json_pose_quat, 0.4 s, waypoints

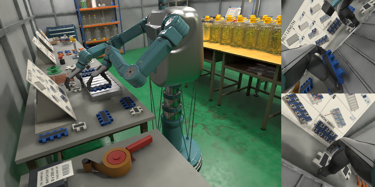R 648 -92 879, 0 0 -100, 99 15 0, 71, tips 15 4 125, 21 90 125, 4 90 125. L 478 62 919, 0 9 -100, -97 -24 -2, 96, tips 16 21 118, 21 -110 121, 4 -109 123. Base. Camera 390 1154 1365, -13 -89 -43, -98 18 -8
{"right": {"position": [0.648, -0.092, 0.879], "rotation": [0.001, -0.650, -0.760, -0.002], "gripper": 0.071, "thumb": [0.015, 0.004, 0.125], "index": [0.021, 0.090, 0.125], "middle": [0.004, 0.090, 0.125]}, "left": {"position": [0.478, 0.062, 0.919], "rotation": [0.036, -0.787, 0.615, 0.029], "gripper": 0.096, "thumb": [0.016, 0.021, 0.118], "index": [0.021, -0.110, 0.121], "middle": [0.004, -0.109, 0.123]}, "base": [0.000, 0.000, 0.000]}

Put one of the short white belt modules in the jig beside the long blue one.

{"right": {"position": [0.648, -0.093, 0.867], "rotation": [0.001, -0.651, -0.759, -0.003], "thumb": [0.015, 0.003, 0.124], "middle": [0.004, 0.091, 0.125]}, "left": {"thumb": [0.015, 0.017, 0.119], "index": [0.021, -0.103, 0.124], "middle": [0.004, -0.106, 0.124]}}
